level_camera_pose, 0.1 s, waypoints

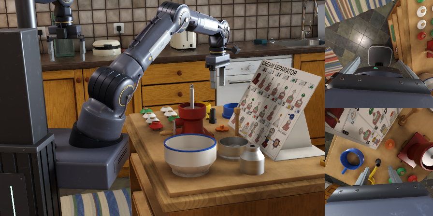R 212 362 1705, 0 100 0, -63 0 -78, 54. L -366 221 1609, 0 100 0, 99 0 -15, 110. Base. Camera 1328, -1 26 97, 100 4 0
R553591676500600500437500422054 L409555652500600500599500485110 B500500500

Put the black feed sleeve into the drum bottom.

L408555652500600500599500485110 B482469555
